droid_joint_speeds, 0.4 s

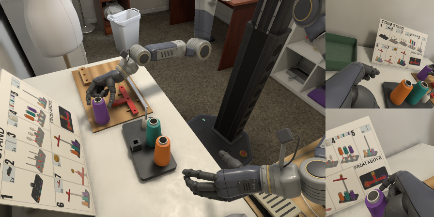R joints -32 25 37 78 -9 -36 59, 671 -134 99, 60 54 -59, 68 -74 0, 42, tips 15 8 124, 15 86 125, 7 44 74, -10 40 66, -21 39 60. L joints 65 65 -80 58 126 -62 -14, 573 298 170, -9 -82 -57, -99 11 0, 96, tips 15 12 123, 21 -106 124, 4 -106 125, -13 -107 122, -28 -104 102. Torso joints 608. Base. Camera 843 442 663, -44 -53 -72, -79 61 3

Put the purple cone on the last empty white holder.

[0.00, 0.00, 0.00, 0.00, -0.01, 0.00, 0.01, 0.65, 0.002, 0.012, 0.000, 0.000, -0.018, 0.000, 0.000, 0.000, 0.000, 0.000, 0.000, 0.000, 0.000, 0.000, 0.000, 0.00, 0.00, 0.00, -0.01, 0.00, 0.00, 0.00, 0.00, 0.000, 0.000, 0.000, 0.000, 0.000, 0.000, 0.000, 0.000, 0.000, 0.000, 0.000, 0.000, 0.000, 0.000, 0.000, 0.000, 0.000, 0.000, 0.000]
